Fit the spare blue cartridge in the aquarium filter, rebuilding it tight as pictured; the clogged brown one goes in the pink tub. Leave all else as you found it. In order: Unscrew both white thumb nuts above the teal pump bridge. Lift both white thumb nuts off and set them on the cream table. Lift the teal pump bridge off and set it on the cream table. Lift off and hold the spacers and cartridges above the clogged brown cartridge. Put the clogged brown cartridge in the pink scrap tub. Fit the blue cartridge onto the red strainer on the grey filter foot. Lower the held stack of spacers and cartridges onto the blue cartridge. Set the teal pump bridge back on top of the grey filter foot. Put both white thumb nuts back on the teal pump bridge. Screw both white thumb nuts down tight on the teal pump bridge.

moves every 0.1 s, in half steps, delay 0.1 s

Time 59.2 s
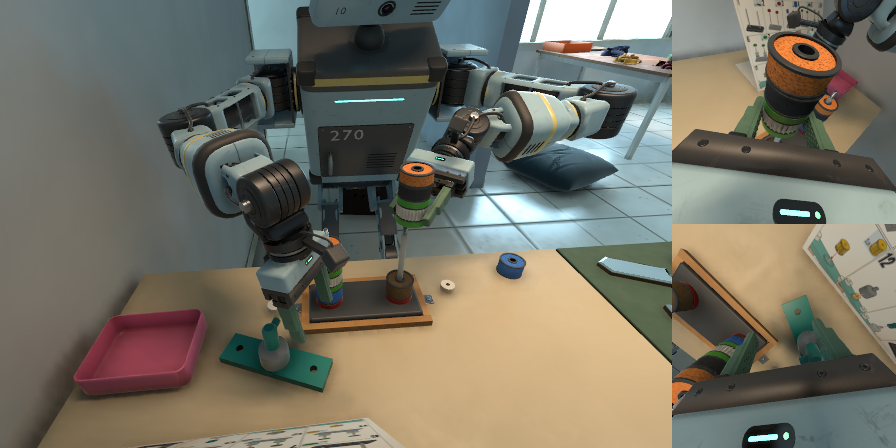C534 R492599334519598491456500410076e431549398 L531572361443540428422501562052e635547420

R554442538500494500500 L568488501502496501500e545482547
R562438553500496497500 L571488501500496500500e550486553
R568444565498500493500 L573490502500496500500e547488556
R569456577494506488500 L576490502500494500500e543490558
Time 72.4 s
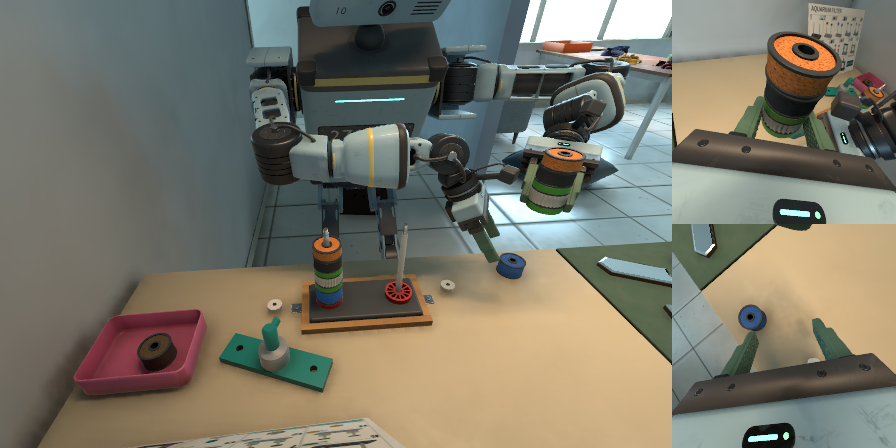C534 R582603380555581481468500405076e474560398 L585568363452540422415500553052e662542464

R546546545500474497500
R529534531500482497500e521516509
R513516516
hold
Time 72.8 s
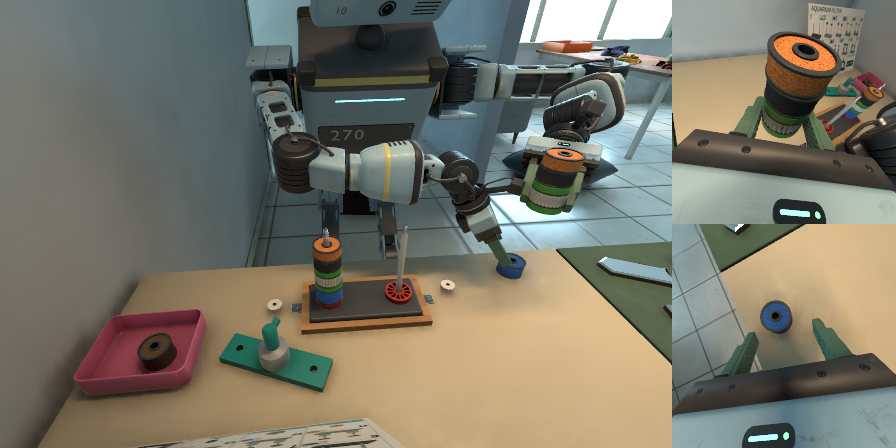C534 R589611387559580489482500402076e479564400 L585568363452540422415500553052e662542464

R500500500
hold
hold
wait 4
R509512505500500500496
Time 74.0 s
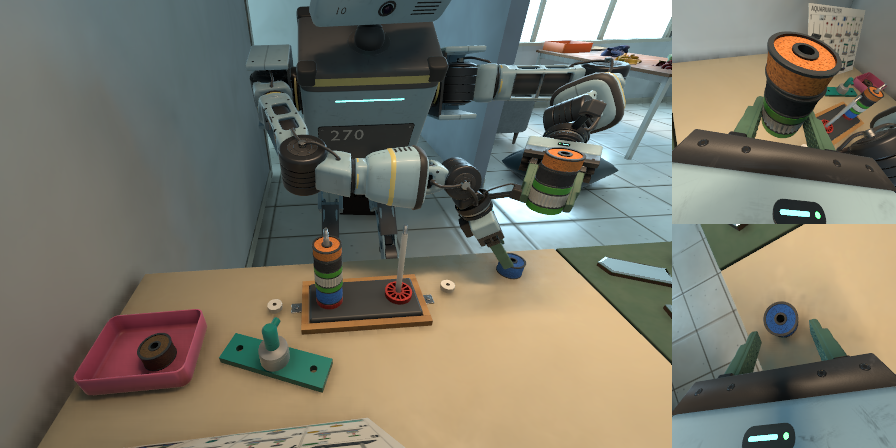C534 R592615389559580489482500402068e483567402 L585568363452540422415500553052e662542464

R527532496500500500500
R524528496
R518522497500500500496
R511512499
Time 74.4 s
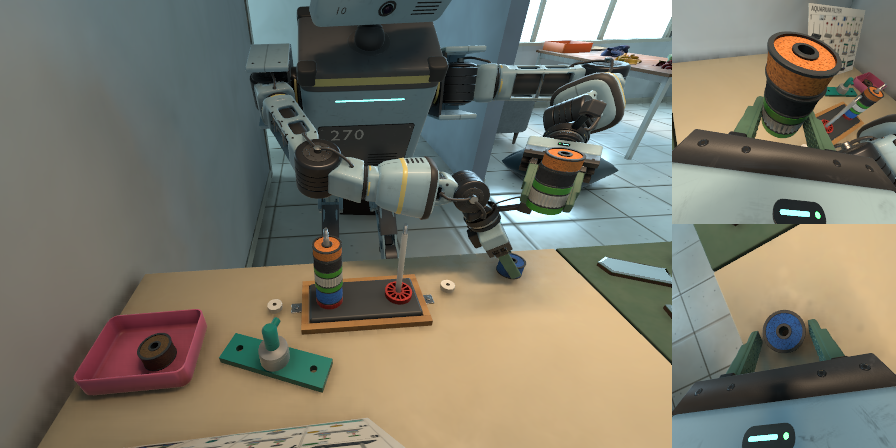C534 R598622388559580489482500402065e489570406 L585568363452540422415500553052e662542464

R504506498500500500496
hold
R500500500500500500496
hold
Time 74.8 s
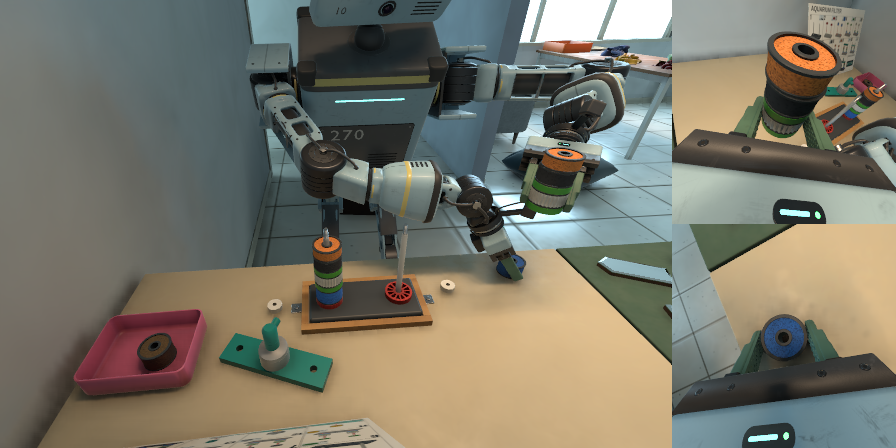C534 R600624388559580489482500402057e491571407 L585568363452540422415500553052e662542464

R500498500500500500496
hold
hold
R500482500
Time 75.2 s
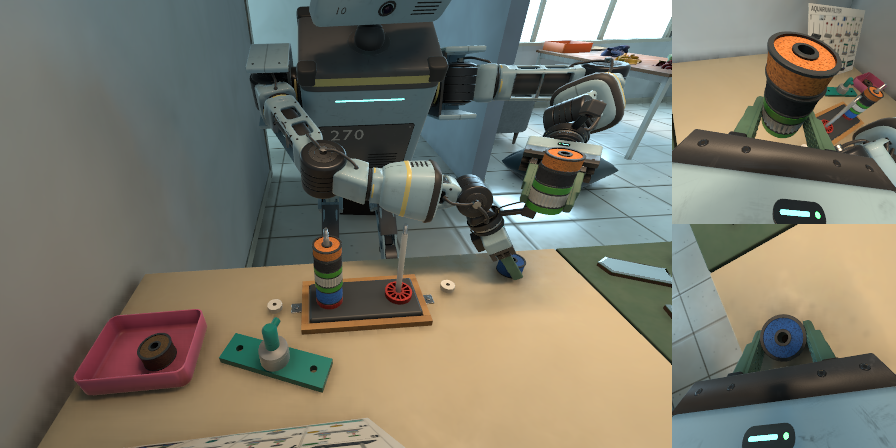C534 R600624388559580490482500402052e491571407 L585568363452540422415500553052e662542464

R498462499
R488444496498504499506e485466480
R475436490500510500500
R459426484500514500500
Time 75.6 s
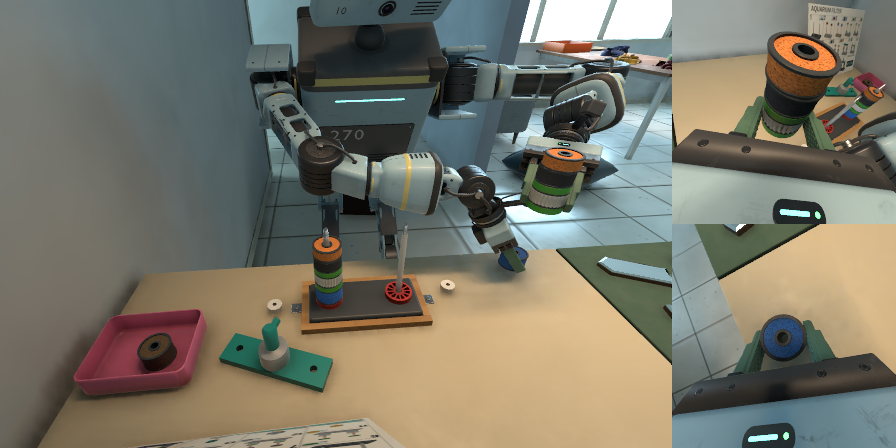C534 R599617388559580488481500402052e489567405 L585568363452540422415500553052e662542464

R444418480500518500500
R436414477500520500500
R433414474500522500500e441448475
R431418475500522500500
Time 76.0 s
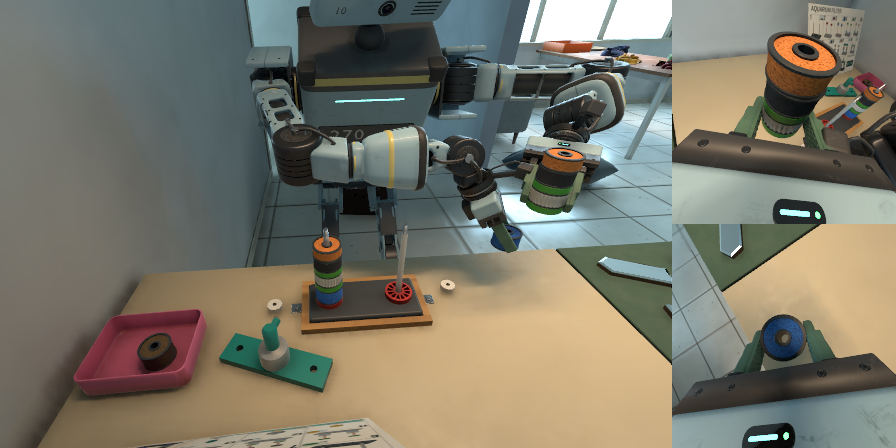C534 R588599384557580481469500405052e479559399 L585568363452540422415500553052e662542464

R428422475502520501500
R425424475502518501500
R421428474500518500500
R415434472500518500500
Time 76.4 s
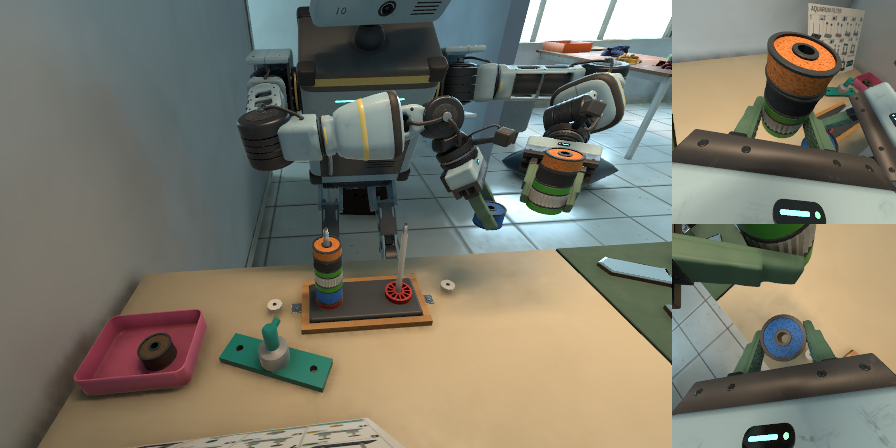C534 R570580377553580472453500412052e462547395 L585568363452540422415500553052e662542464

R412444469500520500500e429466499
R407456468500520500500e425468504
R403468467502520501500
R403490467502522501500
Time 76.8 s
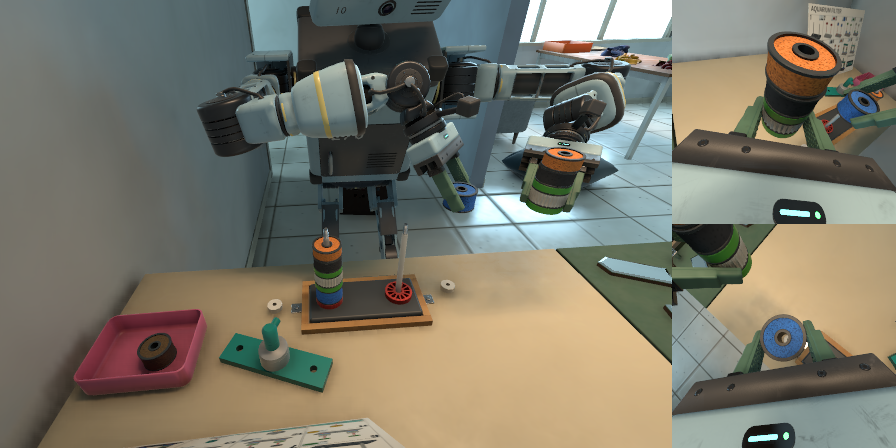C534 R550569371549580464441500419052e445541395 L585568363452540422415500553052e662542464

R409508470500522500500
R431518477500518500500
R454518483500512500500
R479512491
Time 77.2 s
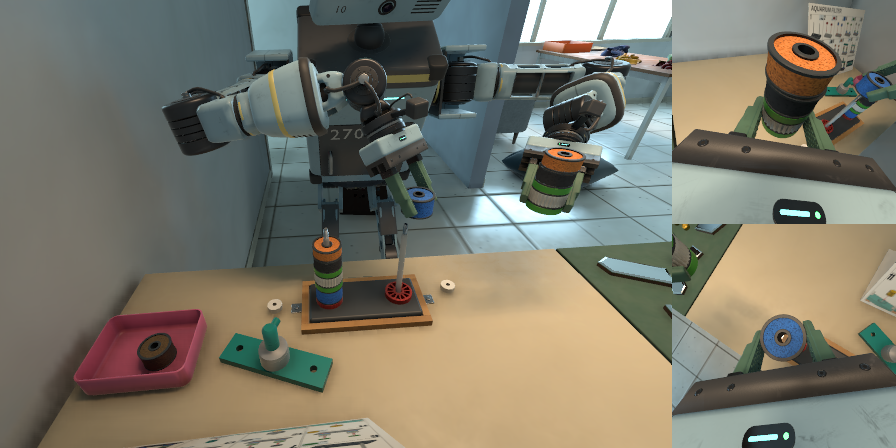C534 R534570365544580458431500428052e435543397 L585568363452540422415500553052e662542464

hold
R500500500500502500500
R502500501
hold
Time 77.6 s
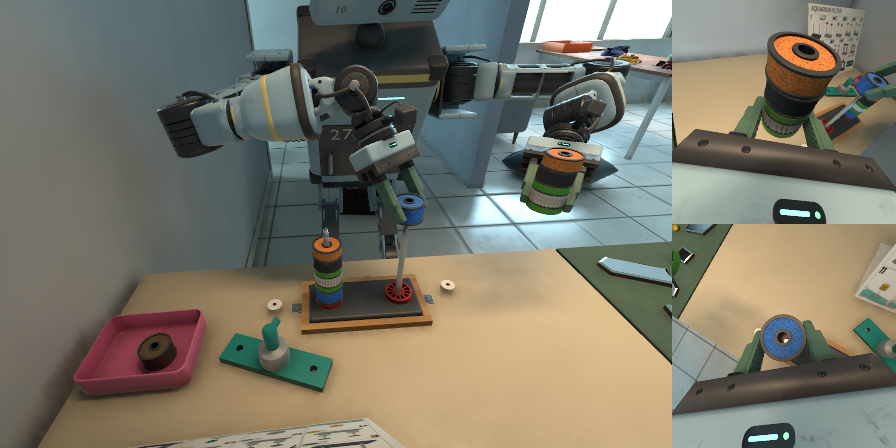C534 R532571364542580457428500430052e433544397 L585568363452540422415500553052e662542464

hold
hold
R502512501
R502524504
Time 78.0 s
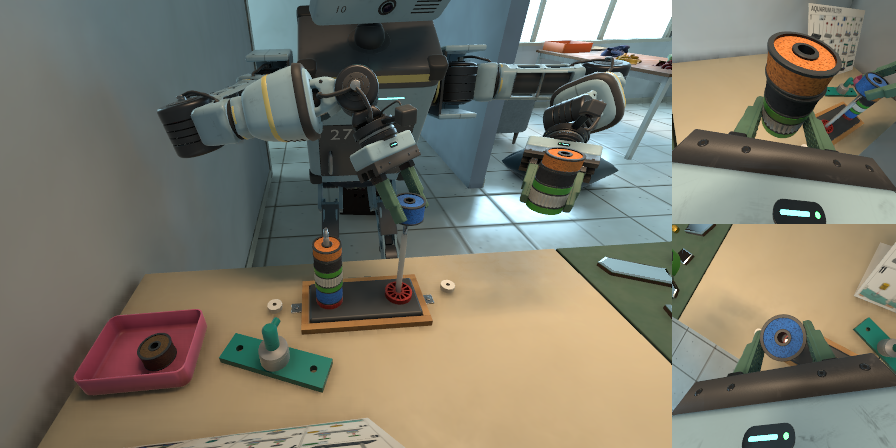C534 R532572364542580457428500430052e433544397 L585568363452540422415500553052e662542464

R502532504
R502532501e497510500
R500532500
R499528502
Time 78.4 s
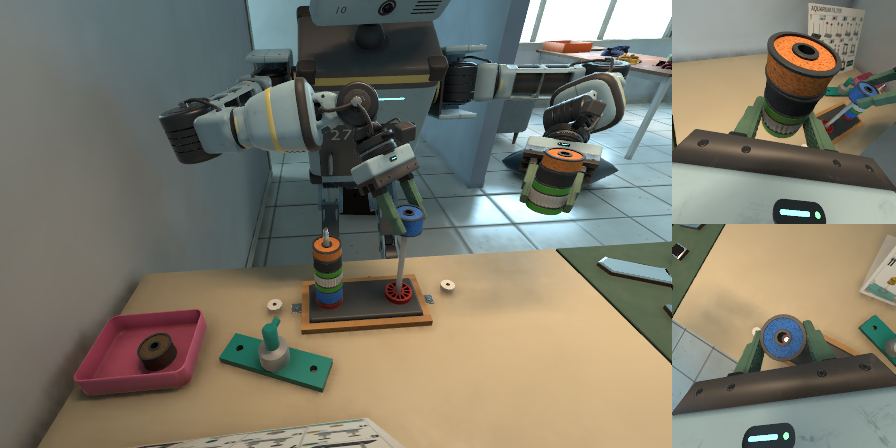C534 R532579364542580457428500430052e433547397 L585568363452540422415500553052e662542464

R499516502
hold
hold
R500498500503500503500
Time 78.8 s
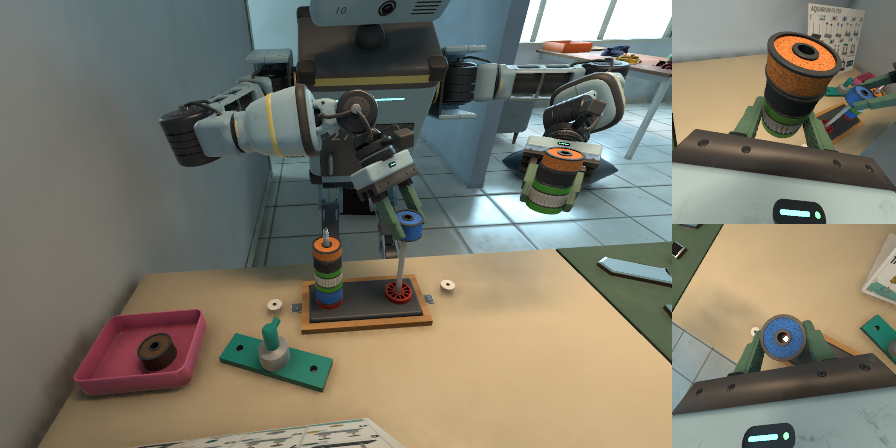C534 R532580364543579456428500430052e432548398 L585568363452540422415500553052e662542464

R500486500
R501472498
R500468500
R500468500
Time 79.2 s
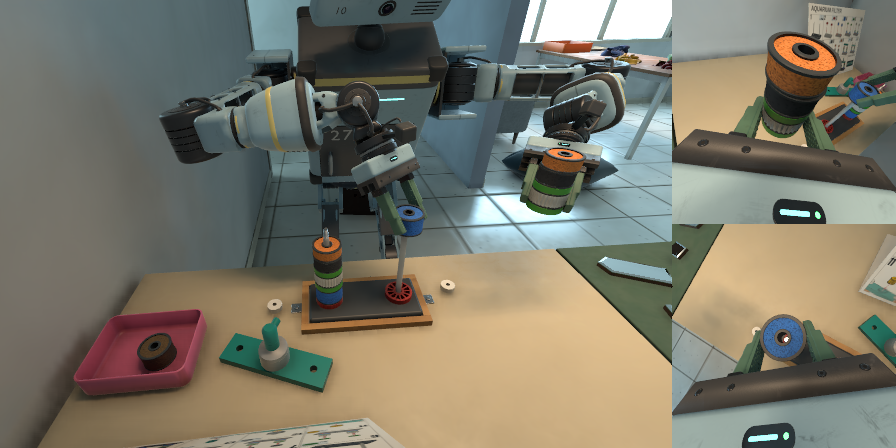C534 R532577364542580457428500430052e433547397 L585568363452540422415500553052e662542464

R500474500
R500484500
hold
hold
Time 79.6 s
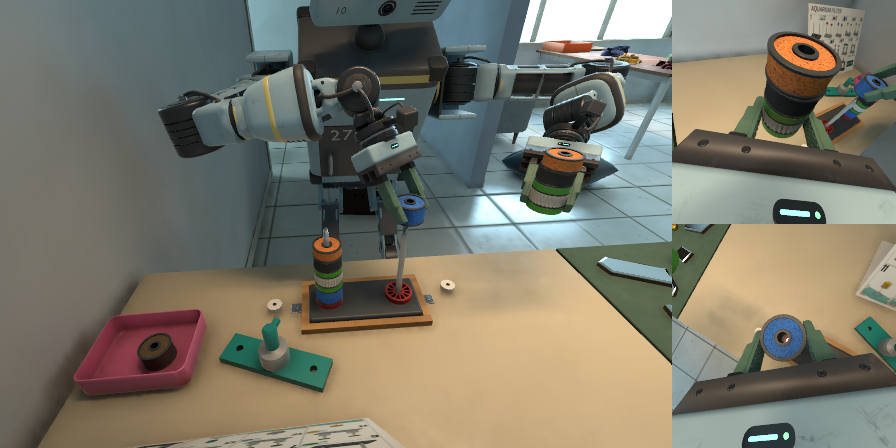C534 R532572364542580457428500430052e433544397 L585568363452540422415500553052e662542464

hold
hold
R500512497
R500524497
R500532497
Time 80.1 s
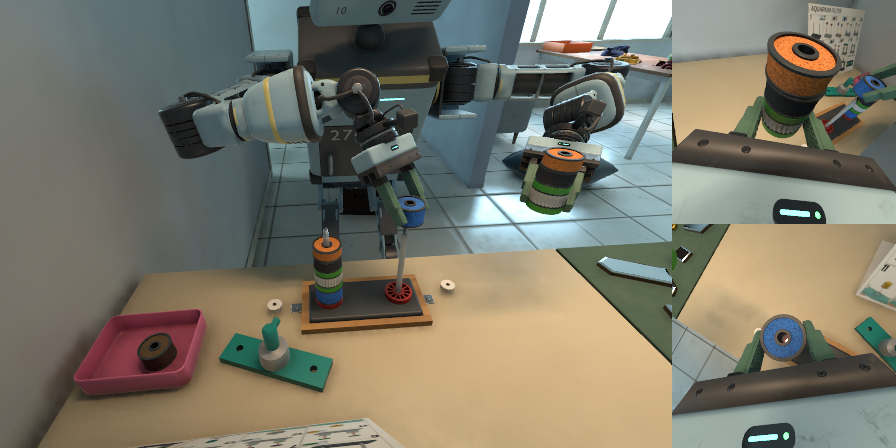C534 R532574364542580457428500430052e433544397 L585568363452540422415500553052e662542464

R500532500
R500536500
R501530498
R500514500e500502500
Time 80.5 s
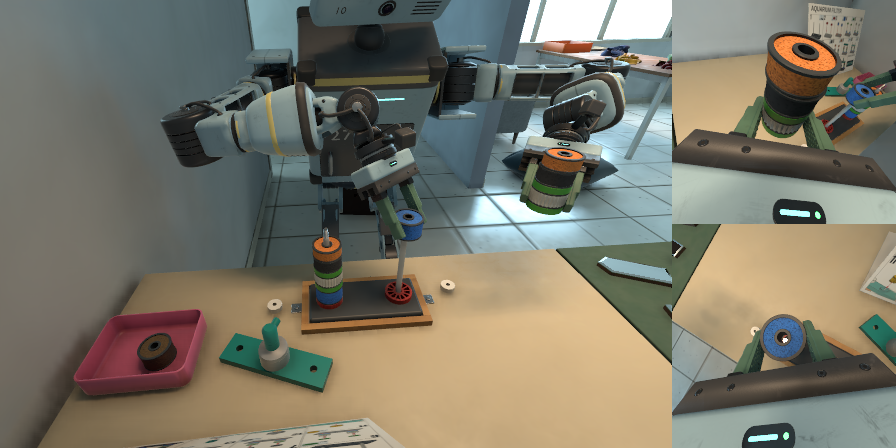C534 R532581364542580457428500430052e433549398 L585568363452540422415500553052e662542464

R501506498e497496500
hold
hold
R503516497
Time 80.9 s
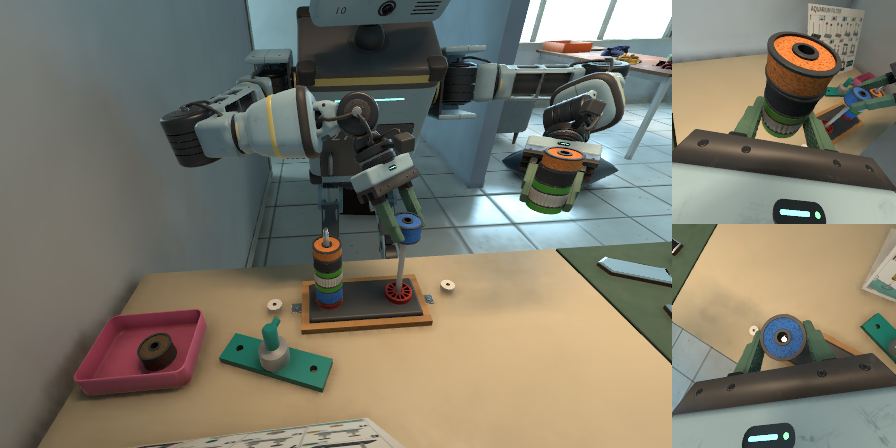C534 R532581364542580458428500430052e433548398 L585568363452540422415500553052e662542464

R501536498
R501556498
R501568498
R501574498
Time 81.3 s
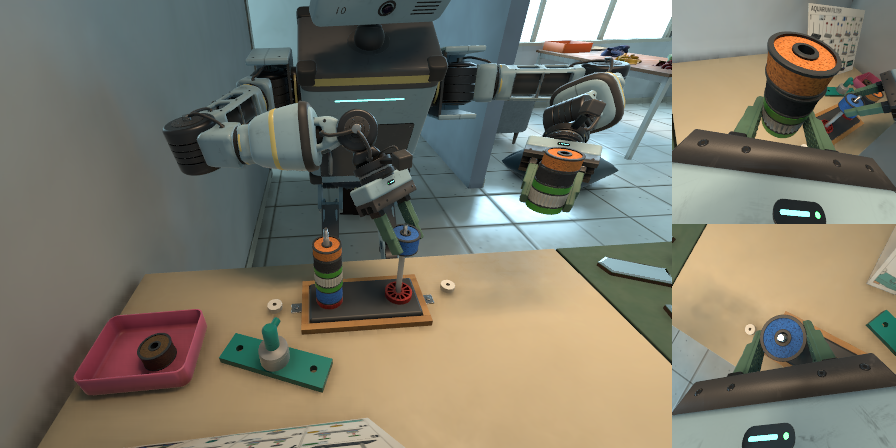C534 R532590364542580457428500430052e432552398 L585568363452540422415500553052e662542464

R503574500e501536506
R502572501e501532506
R500568503
R499560502
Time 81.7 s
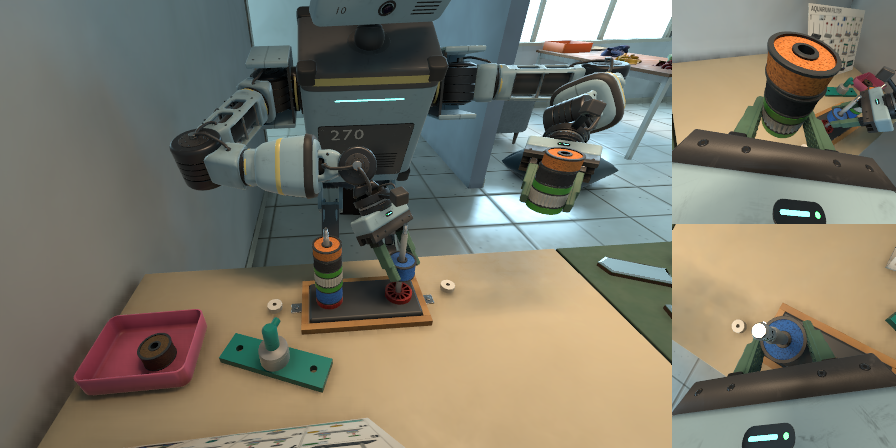C534 R532606364542580457428500430052e432561399 L585568363452540422415500553052e662542464

R499550502
R502540501500498503500
R500526500
R500514500500500500500
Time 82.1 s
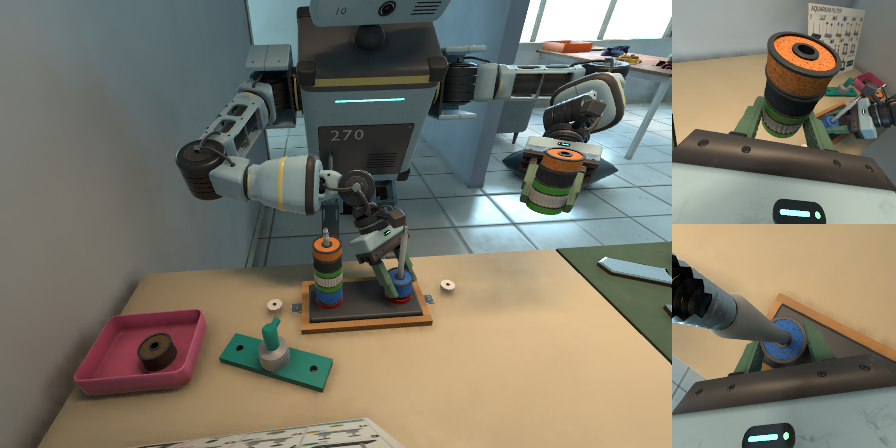C534 R532616364542580457429500430052e432568401 L585568363452540422415500553052e662542464

hold
hold
R500506500500500500524
hold
hold
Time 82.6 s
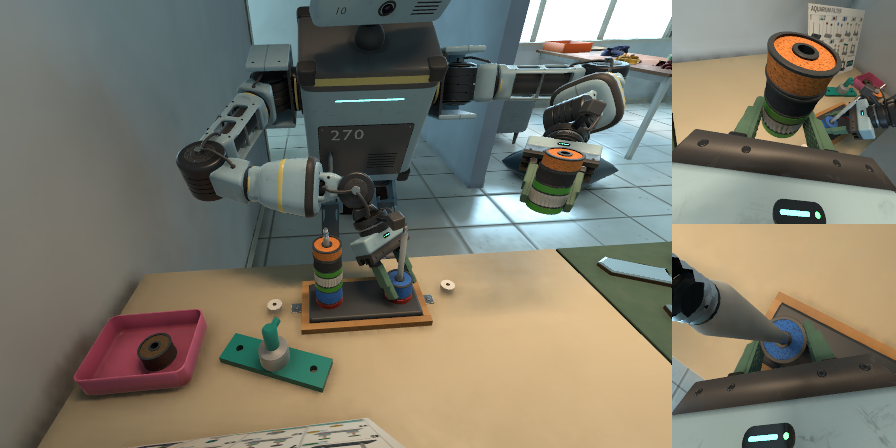C534 R532616364543580457429501430063e432568401 L585568363452540422415500553052e662542464

hold
R499498502
R487496513
R474492525
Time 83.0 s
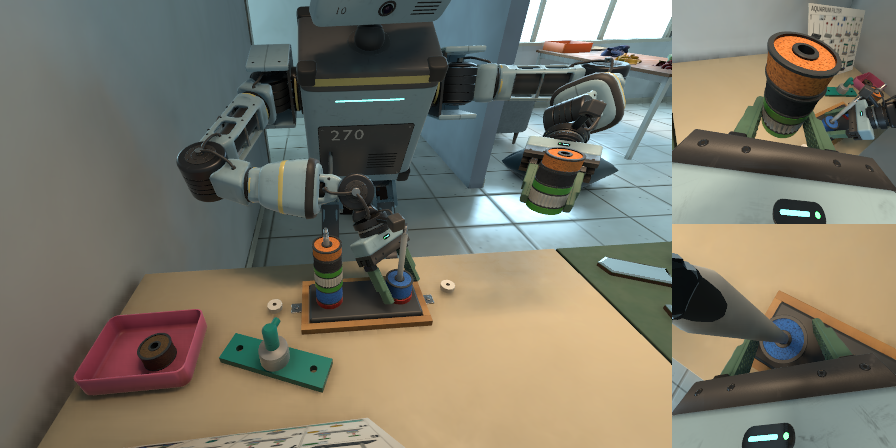C534 R532616364542580457429500430076e431568401 L585568363452540422415500553052e662542464

R463490539
R461486545502498501500e456488513 L497500500
R469474542505494507500e471472504 L483500502
R482456535510490510500e489458494 L463500504500502500500
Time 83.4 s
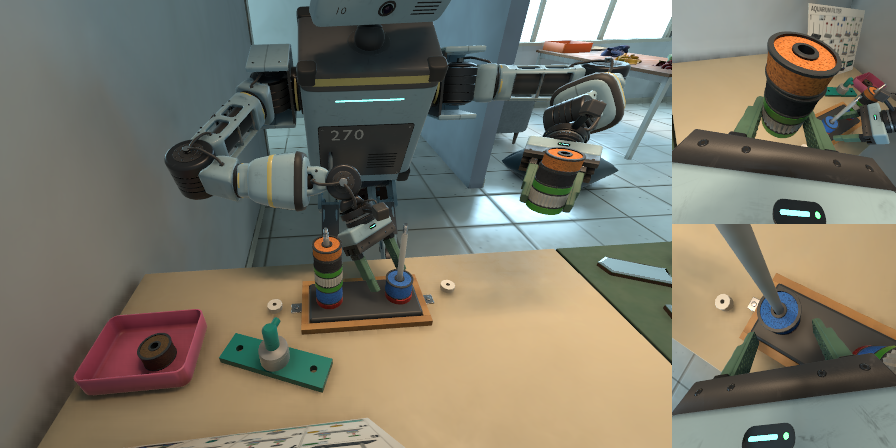C534 R525614371542580457429500430076e424567404 L585568363452540422415500553052e662542464

R492430529516482518500e507434482 L443498503500504500500
R494412526521476525500e522416476 L431498503500506500500
R497404510523474529500 L424496505500506500500
R496412489523474529500 L425498504500506500500e475496441
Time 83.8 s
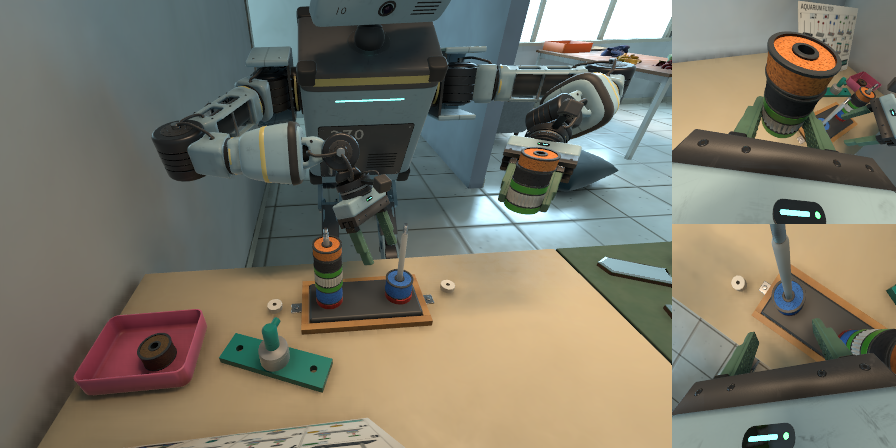C534 R522598379534590473440499420076e426550400 L572568363449540424417500555052e658542453

R493430461520474526500 L425500501500506500500e472496439
R488452436515476523500 L423500499500506500500e468500438
R476480416512478520500 L424502498500504500500e465504438
R466502403509482518500 L426504496499504502500e460506439
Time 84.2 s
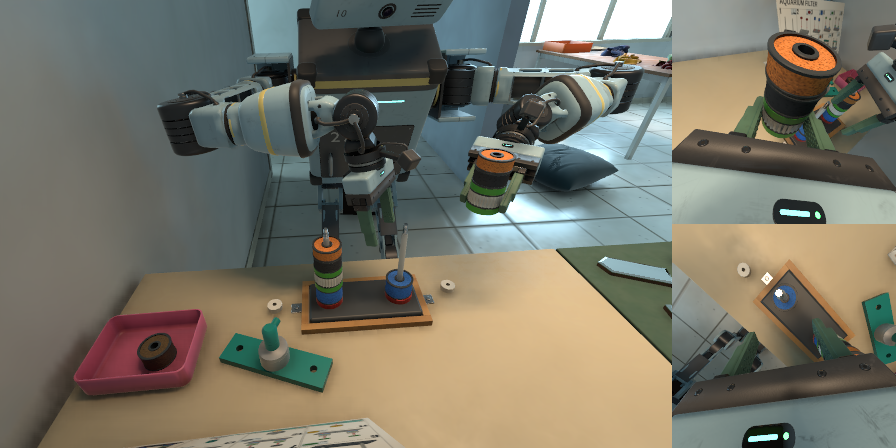C534 R520586371521597489454500411076e434542397 L558568363447541426419500558052e654542442

R454532404506486515500 L426514496500504500500
R445542406503488513500 L426510496500504500500
R434552416504492511500 L428512496500504500500
R430560425502494510500 L431512496499504502500e452510451
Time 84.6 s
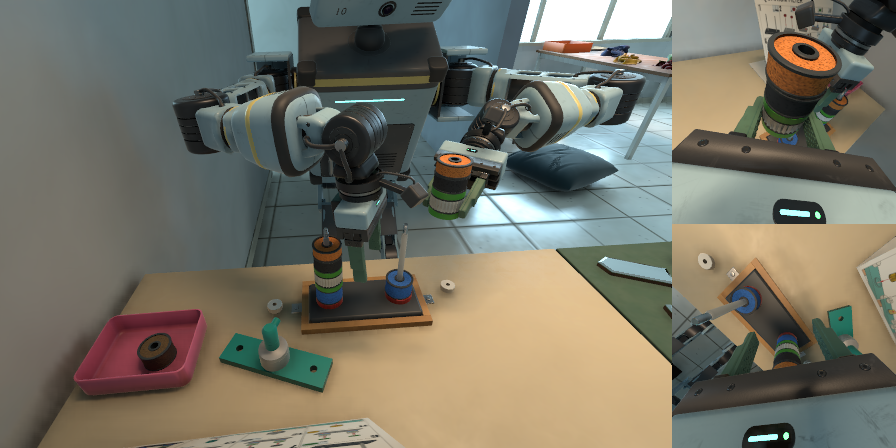C534 R510591348510599497466501406076e442544395 L539570362444541428421499561052e641545426

R426566432500494510500 L443512495e456508459
R423568440500496510500 L457508499498502499500e467508471
R424566451501498508500 L477504500
R431560462502498507500 L494502501500502500500
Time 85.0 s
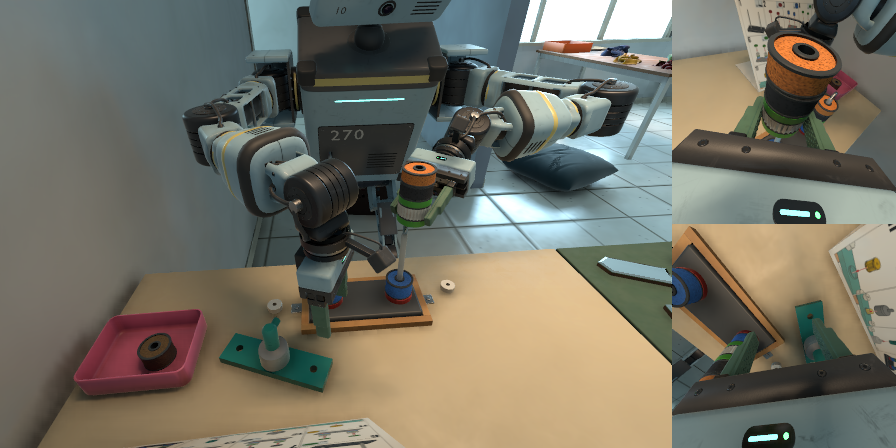C534 R496603335505600499469500405076e444548395 L529572361443540428422500562052e635546420

R447544473501498506500
R465530479499498504500
R482516490
hold
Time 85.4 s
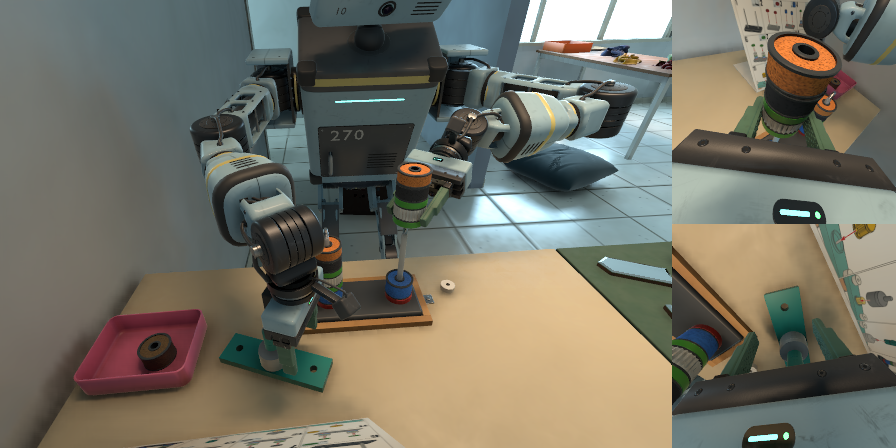C534 R485613328501600500471500404076e445553395 L528572361443540429422500563052e634547420

R498498499
hold
hold
L496508502
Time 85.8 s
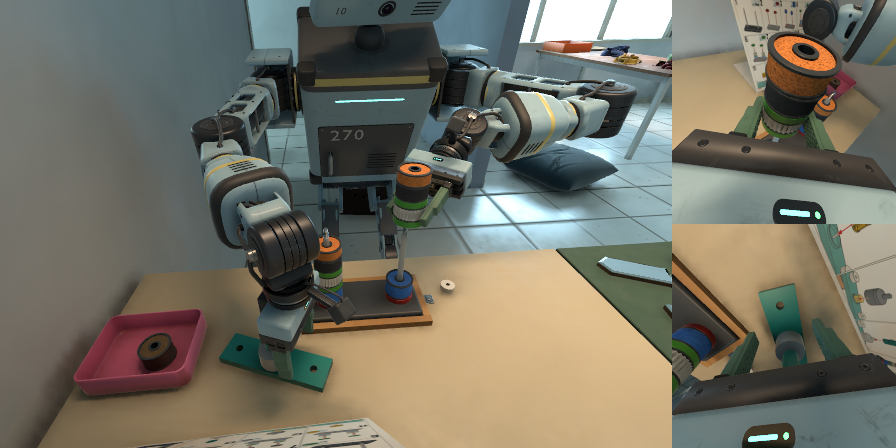C534 R484614328500600500471500404076e445553395 L528572361443540429422500563052e634547420

L495518503
L495522503
L499520502
L500512500
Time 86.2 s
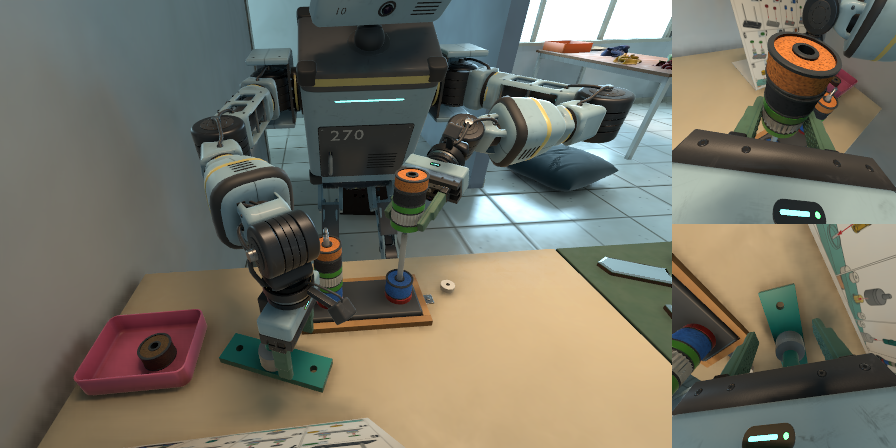C534 R484613328500600500471500404076e445553395 L527576361443540429422500563052e633550419

L500504500
hold
hold
L502508501
L502518501
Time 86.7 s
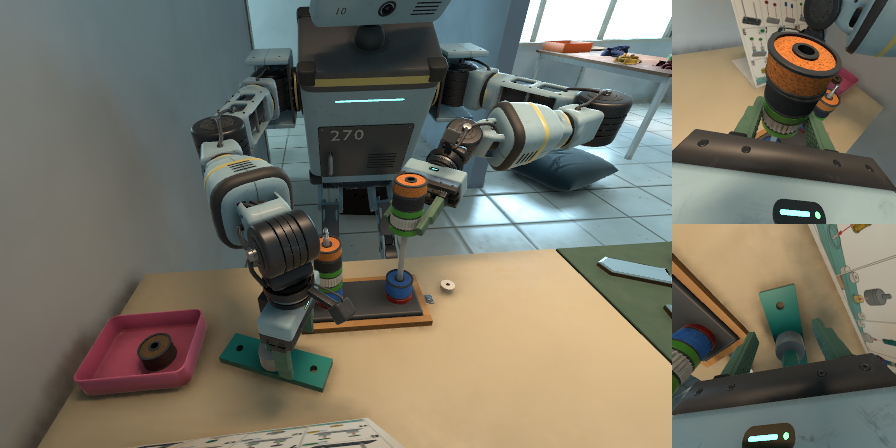C534 R484613328500600500471500404076e445553395 L527577361443540429422500563052e633551419

L500522500
L500518500
L500510500
hold
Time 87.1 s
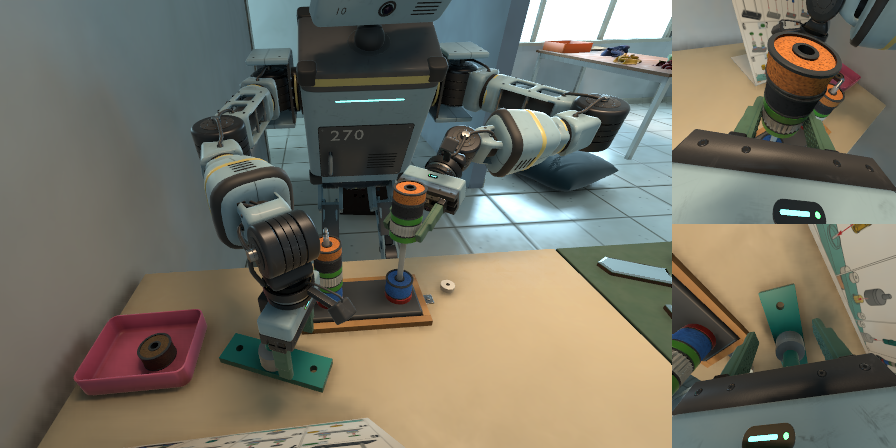C534 R484613328500600500471500404076e445553395 L527582361443540429422500563052e633554420

hold
hold
L500518500
L500538500e494520501
L499552502
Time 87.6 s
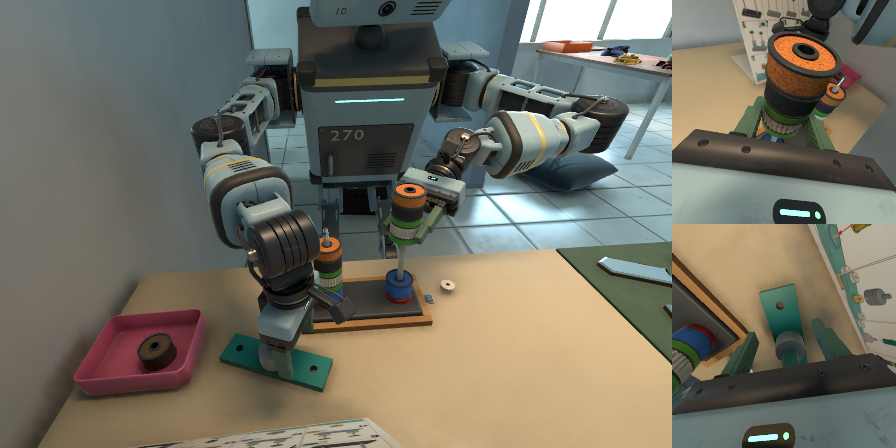C534 R484613328500600500471500404076e445553395 L527585361443540429422500563052e633556420

L499556502
L500560503
L500558500
L500554500e495532506
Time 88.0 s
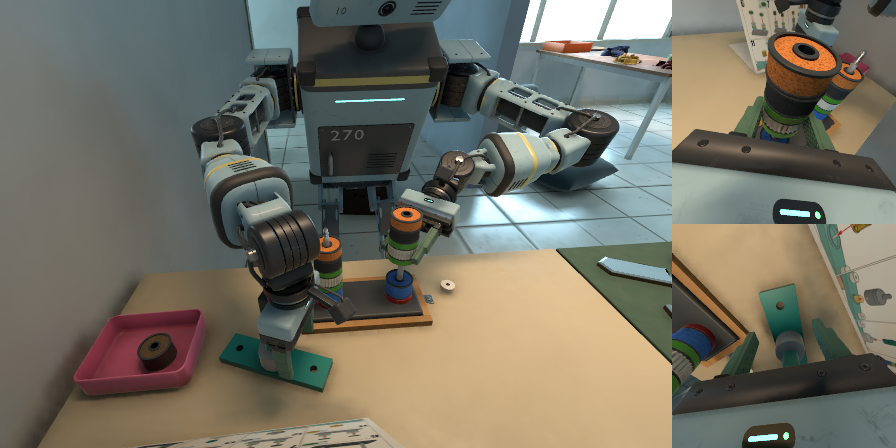C534 R484614328500600500471500404076e445553395 L527597361443540428422500562052e632565421

L499548502
L499538502
L499530502
L499516502
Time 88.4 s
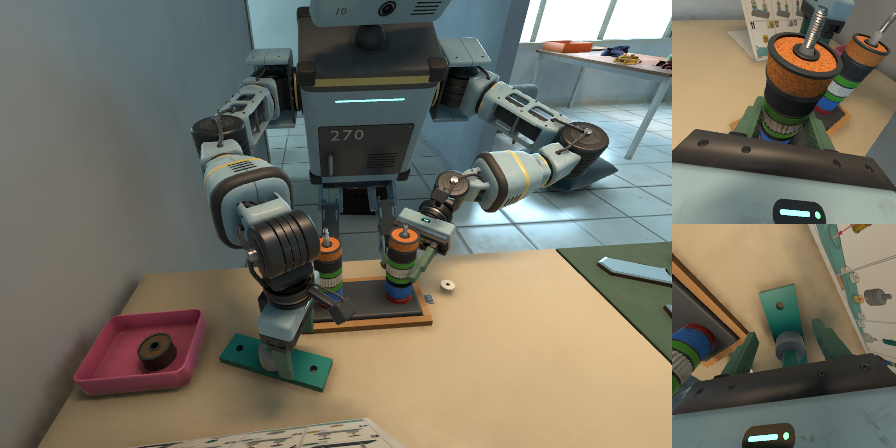C534 R484613328500600500471500404076e445553395 L527606361443540428422500562052e631570422

hold
hold
R500502500 L499504502502500501524
hold
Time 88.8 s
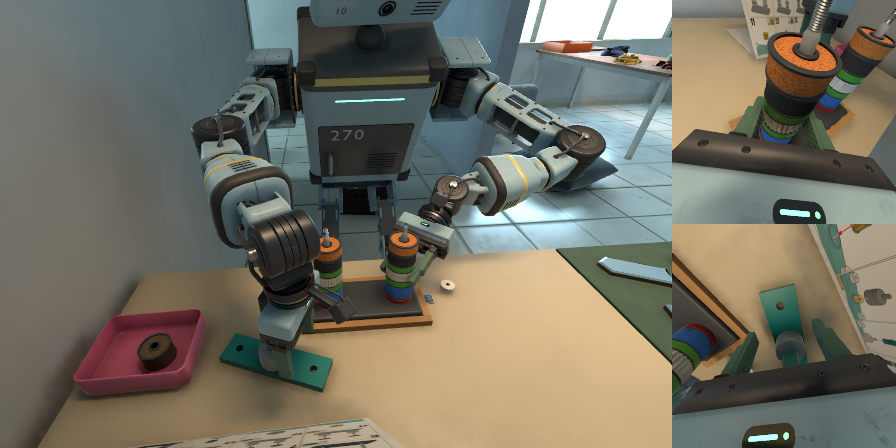C534 R484613328500600500471500404076e445553395 L527607361443540428422500562052e631572423

hold
hold
R500502500 L503500503
R503518500 L514498514
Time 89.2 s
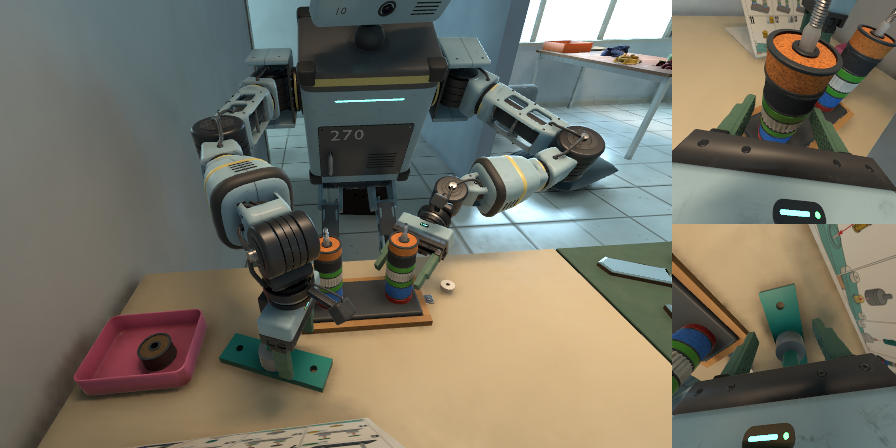C534 R484614328500600500471500404076e445553395 L527608362443540428422499562076e631572423

R503534500 L527494530
R503542500502502501500 L536492542501498498500
R502540501 L539492544503496497468
R500538500 L535498533513490490500e519472508
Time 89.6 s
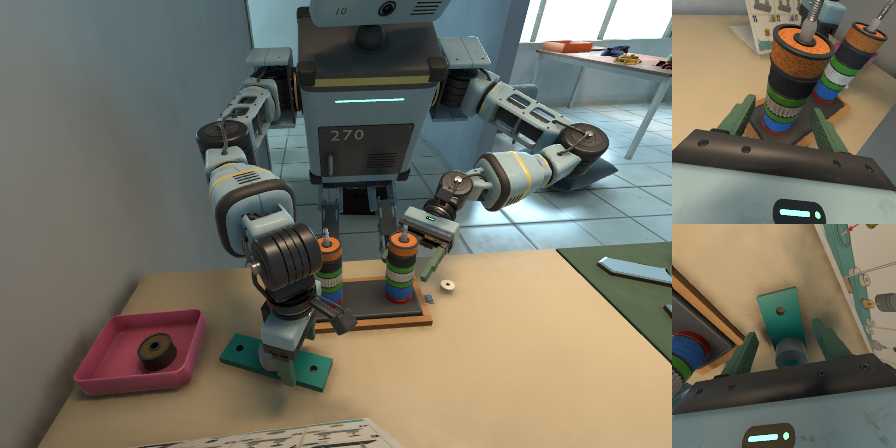C534 R485620328500600500470500405076e448556395 L532607367443540428421500562076e636571427

R500532500500500500460 L528506520524482483500e498458480
R500518500500500500460 L526514509539476475500
R497508500500500500460 L533522506552470468500
R498500499500500500460 L539522506559472465500
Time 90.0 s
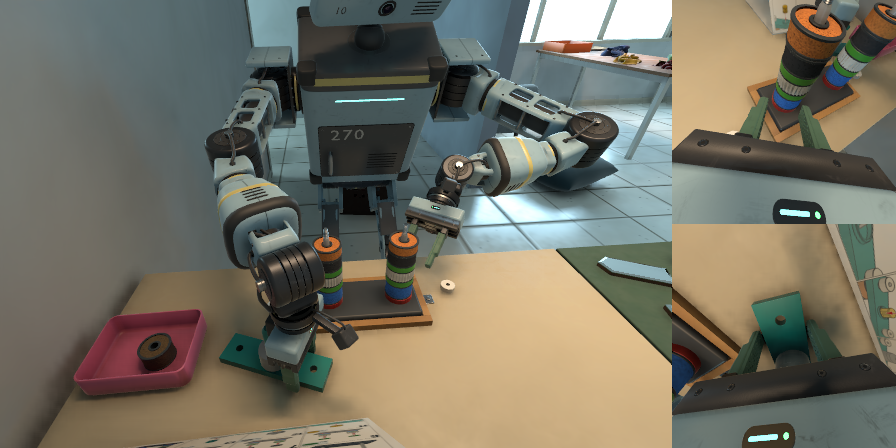C534 R485626328500600501470501405054e450560396 L539608373457558431415499552044e637564425

R500500500500500500490 L540522504563476466500e464478465
R500500500500500500490 L543524501566480469500e463504473
R500500500500500500490 L550530499571484470500e460502473
L551526495565488473500e460492473
